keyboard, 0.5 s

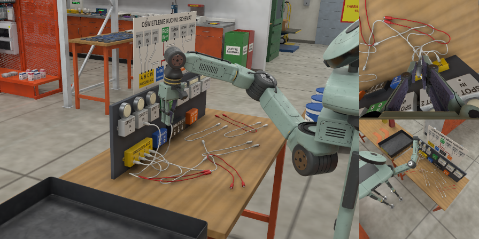R -27 496 1448, -8 99 10, -79 0 -61, 11. Base. Camera 729, 1 32 95, 100 -3 0

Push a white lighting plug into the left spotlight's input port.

> a79 f25 s41 q25 x11
